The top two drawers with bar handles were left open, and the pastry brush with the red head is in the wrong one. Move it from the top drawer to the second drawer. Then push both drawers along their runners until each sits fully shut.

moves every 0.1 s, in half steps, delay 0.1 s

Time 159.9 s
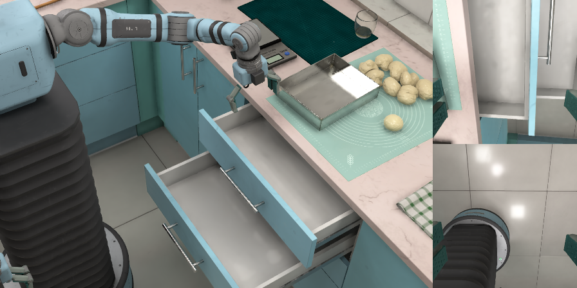C547 R375834432500600500415500447120e345795481 L531792566515599504415514450120e478755600

R499524501e500524500 L497522500e499524501
R499538501e500540500 L500538500e500538500
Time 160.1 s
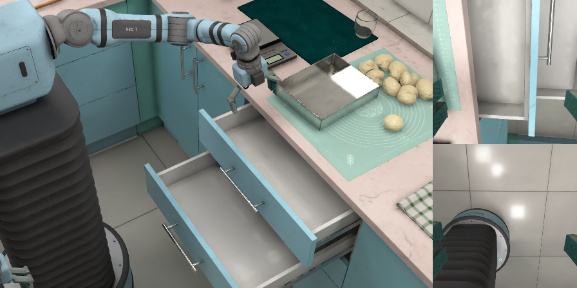C547 R375835432500600500415500447120e345796481 L531794566515599504415515450120e478755600

R500548500e499546501 L500548500e499546501
R500554500e499548501 L500554500e499546504
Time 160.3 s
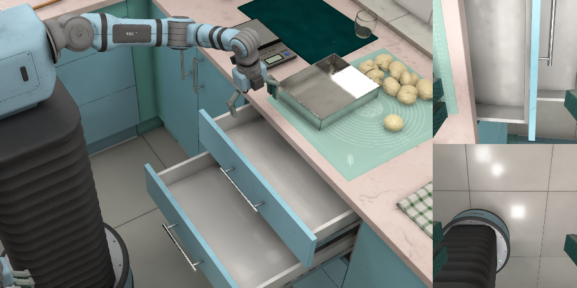C547 R375840433500600500415500447120e345799481 L531798566515599504415514450120e478759600

R500550500e499546501 L500550500e500546503
R499542499e500542500 L500540500e500542500
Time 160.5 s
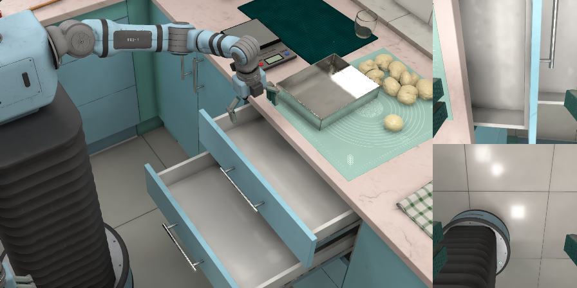C547 R375846433500600500415500447120e345805481 L531805566515599504415514450120e478764600

R499540499e500542500 L499540501e500542500
R500542500e500542500 L499540501e500542500
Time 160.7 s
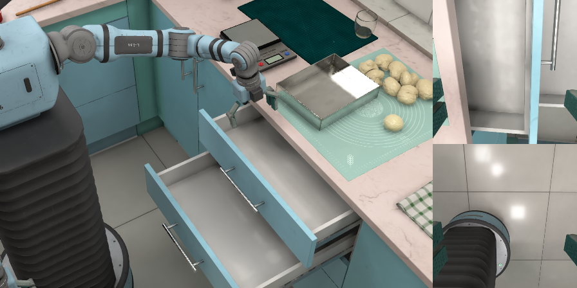C547 R375850432500600500415500447120e345809481 L531809566515599504415514450120e478769600

R500542500e500544500 L500542500e500542500
R500540500e500542500 L500540500e500542500
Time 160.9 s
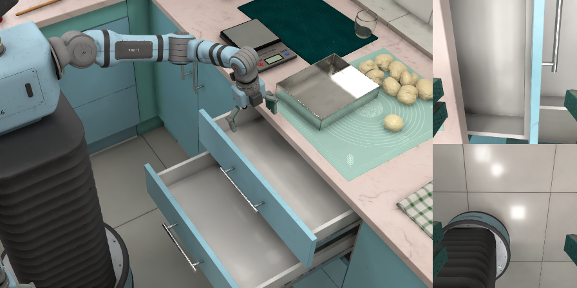C547 R375855432500600500415500447120e345813481 L531813566515599504415514450120e478773600

R500542500e500542500 L500542500e500542500
R500540500e500542500 L500540500e500542500
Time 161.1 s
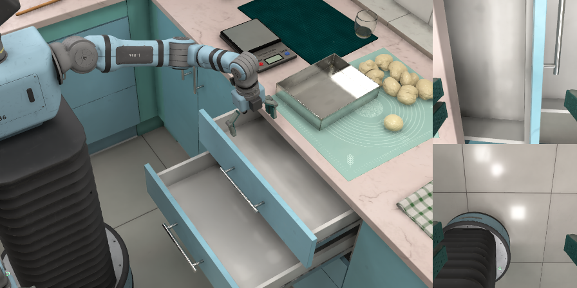C547 R375859432500600500415500447120e345818481 L531818566515599504415514450120e478778600

R500540500e500542500 L500540500e500542500
R500540500e500542500 L497540500e500542500
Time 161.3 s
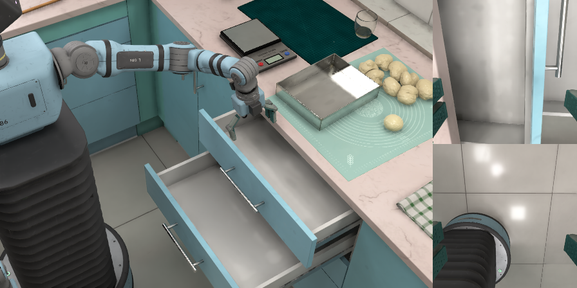C547 R375863432500600500415500447120e345822481 L531822566515599504415515450120e478782600

R500534500e501540499 L497534500e501540499
R500524500e500534497 L500524500e501534496
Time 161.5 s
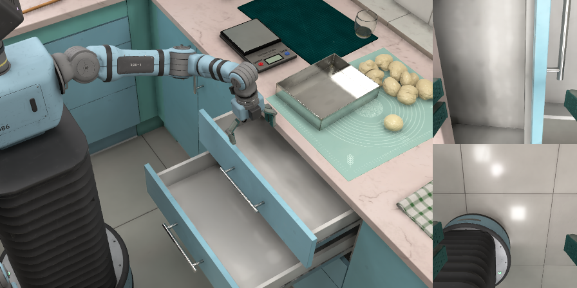C547 R375867432500600500415500447120e345826481 L531826566515599504415514450120e478786600

Re500518497 Le501518496
hold
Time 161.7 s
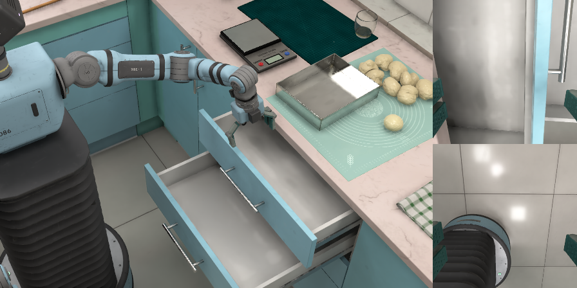C547 R375869432500600500415500447120e345830481 L531828566515599504415515450120e478790600

hold
hold
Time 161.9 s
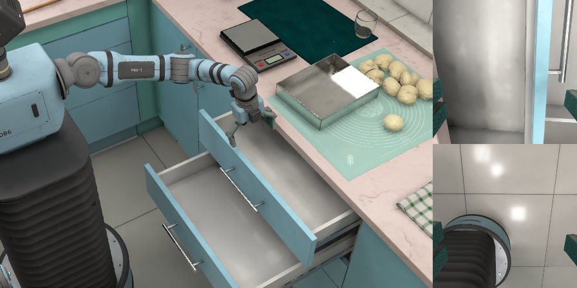C547 R375869432500600500415500447120e345831481 L531828566515599504415515450120e478791600

hold
L503506503500500500460
L506510506500500500460
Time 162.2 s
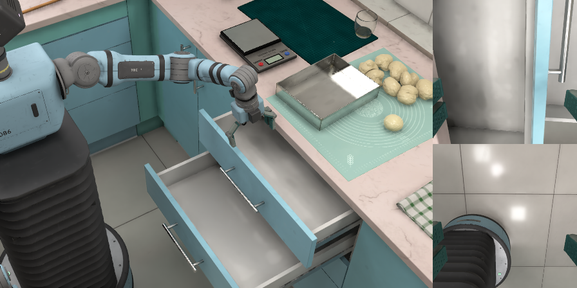C547 R375869432500600500415500447120e345831481 L531828566515599504415515450120e478791600

L507514510500500500460
L509516511501500501460
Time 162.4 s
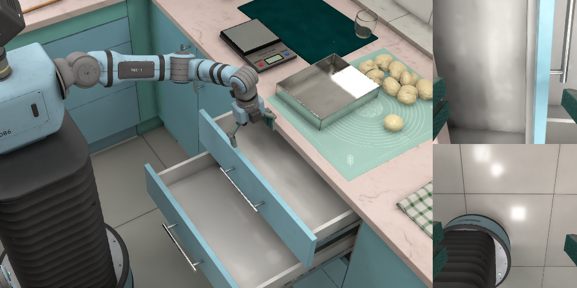C547 R375869432500600500415500447120e345831481 L531829567515599504415514450109e478791600

L507518510501500501460
L507520507500500500460
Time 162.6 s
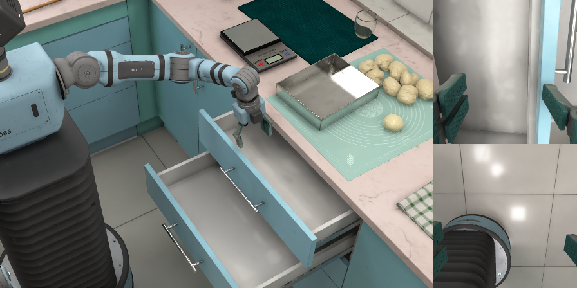C547 R375869432500600500415500447120e345831481 L532831568514599504414514450080e478791600

L506522506500500500460
L503522506500500500460
